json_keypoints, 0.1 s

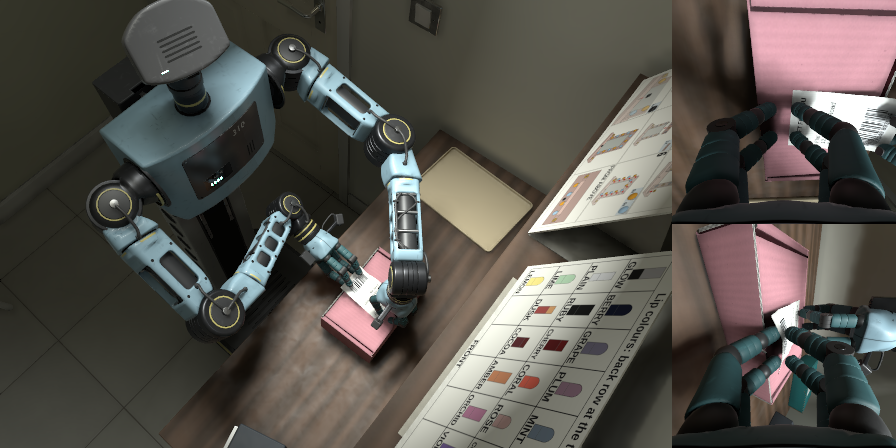R 408 46 948, 87 4 -50, 50 2 87, 4, tips 18 -11 131, 19 9 130, -19 9 130, -19 -11 131. L 527 47 932, -9 -1 -100, -99 -5 9, 14, tips 19 15 131, 19 -16 131, -19 -15 131, -19 14 131. Base. Camera 713 -340 2151, -31 34 -89, 76 65 -1
{"right": {"points": [304.4, 40.9, 1007.4, 402.3, 45.4, 937.1, 414.3, 45.9, 957.9], "thumb": [18.5, -11.3, 130.9], "index": [18.6, 8.9, 130.4], "middle": [-18.6, 9.0, 130.5], "ring": [-18.6, -11.1, 130.5]}, "left": {"points": [537.4, 47.9, 1051.8, 509.5, 46.4, 933.9, 543.5, 48.0, 930.8], "thumb": [18.8, 14.8, 131.3], "index": [18.6, -15.6, 131.2], "middle": [-18.6, -15.2, 131.1], "ring": [-18.6, 14.3, 131.0]}, "base": [0.0, 0.0, 0.000]}

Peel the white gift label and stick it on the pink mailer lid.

{"right": {"points": [308.0, 40.5, 1006.3, 405.7, 45.1, 935.8, 417.8, 45.6, 956.6], "thumb": [18.5, -11.2, 130.9], "index": [18.6, 9.1, 130.4], "middle": [-18.6, 9.2, 130.4], "ring": [-18.6, -11.2, 130.5]}, "left": {"points": [539.9, 49.8, 1041.2, 502.8, 48.1, 924.4, 551.8, 50.4, 919.2], "thumb": [18.8, 15.1, 131.4], "index": [18.6, -30.4, 134.9], "middle": [-18.6, -29.6, 134.8], "ring": [-18.6, 14.2, 131.0]}, "base": [0.1, 0.0, 0.000]}
